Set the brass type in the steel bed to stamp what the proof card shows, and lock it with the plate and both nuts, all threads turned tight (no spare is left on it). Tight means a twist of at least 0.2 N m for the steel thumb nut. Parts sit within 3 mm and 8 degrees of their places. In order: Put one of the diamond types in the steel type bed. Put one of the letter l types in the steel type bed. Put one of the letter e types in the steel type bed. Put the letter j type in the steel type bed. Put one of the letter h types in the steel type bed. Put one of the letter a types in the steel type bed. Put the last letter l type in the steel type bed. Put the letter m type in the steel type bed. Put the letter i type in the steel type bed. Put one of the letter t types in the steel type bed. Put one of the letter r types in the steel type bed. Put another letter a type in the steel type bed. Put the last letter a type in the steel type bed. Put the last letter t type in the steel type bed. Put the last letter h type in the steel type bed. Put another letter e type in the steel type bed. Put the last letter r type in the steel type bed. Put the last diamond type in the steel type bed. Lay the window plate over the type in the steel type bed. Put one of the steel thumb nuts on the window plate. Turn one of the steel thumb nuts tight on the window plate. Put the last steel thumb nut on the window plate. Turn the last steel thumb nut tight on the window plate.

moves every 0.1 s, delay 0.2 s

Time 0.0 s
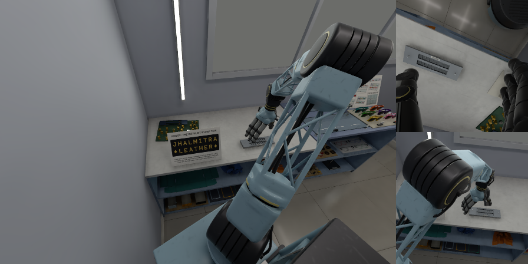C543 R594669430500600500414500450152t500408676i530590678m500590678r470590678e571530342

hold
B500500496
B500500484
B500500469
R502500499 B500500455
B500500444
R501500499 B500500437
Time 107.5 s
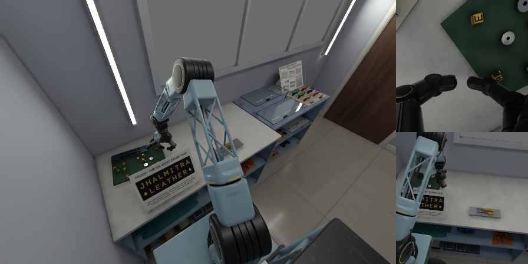C543 R430714434498600500402498519015t500480658i530625657m500518660r470624657e484560381

R439504492501488501500
R449508493501490501500
R465509495500493501500
R482508498500496501500
R494504501
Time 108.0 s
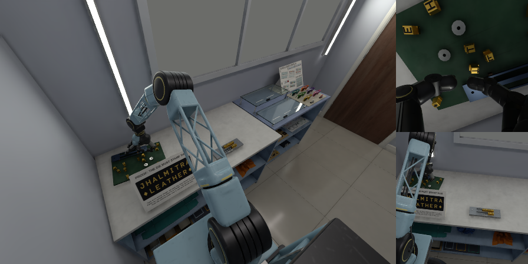C543 R398716431497600500400497497015t500480658i530625657m500518660r470624657e468571381

hold
R500500500
hold
hold
hold
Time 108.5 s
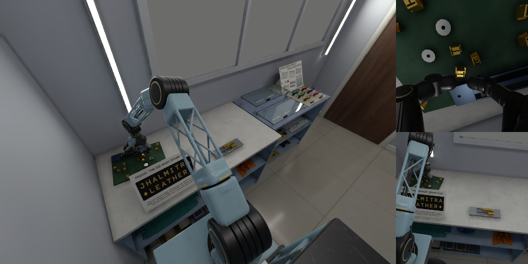C543 R395718431497600500400497495015t500480658i530625657m500518660r470624657e467572382

R500505499500499500500
R500511499500498500500
R500513500
R500510500
R501506500
R500503500t500502500m500498500
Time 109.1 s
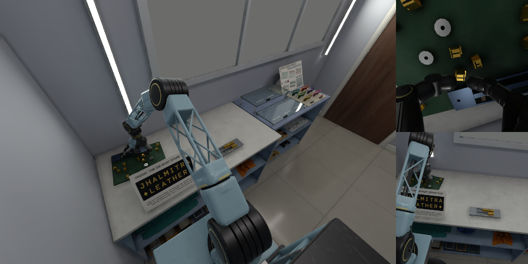C543 R395722430497600500400497493015t500480658i530625657m500518660r470624657e466575382

R500501500t500505500m500495500
Rt500504498i500498502m500493496r500498502
Rt500506497i500494505m500490494r500496504
Rt500502498m500495497r500495505
Rt500504498i500495504m500494498r500493506
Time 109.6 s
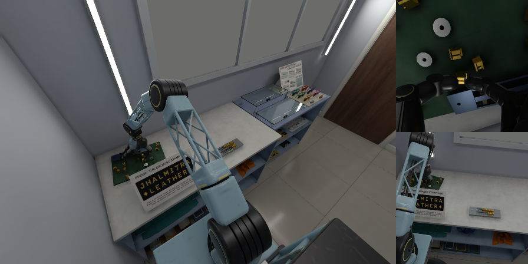C543 R395724430497600500400497493009t500482658i530624658m500514659r470623658e466576383

R500499500t500505498i500495504m500493497
R500494500i500494504r500498502
R500488500t500506497i500494504m500491496r500497502
R500481500t500507496i500495503m500490495r500497502
R502477500i500495503m500489495
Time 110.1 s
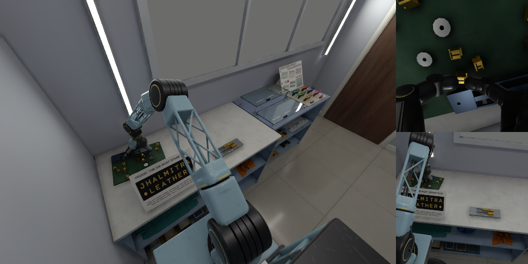C543 R395722430497600500400497493009t500482658i530614665m500514660r470617664e467574382

R511480501500502500500t500508496i500494504r500495503
R523486502500505500500t500509496i500494504m500488494r500493504
R540490506500509500500t500509495i500493504m500487493r500492505
R556493507499512500500i500492504r500492505
R565496508499513500500t500508496i500492504m500488494r500492505
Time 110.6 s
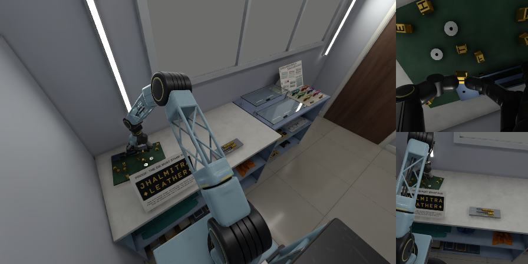C543 R401713431497600501400497498008t500483658i530606670m500514660r470609669e473565380

R568498508499513499500t500507496i500493504m500490495r500492504e536481502
R568500507499514499500t500506496r500494503e535483501
R568500508500514499500t500506497i500497502m500491496r500495502e534485500
R568500508500514499500t500505497i500498501m500492496r500496502
R568500508499514499500m500493496
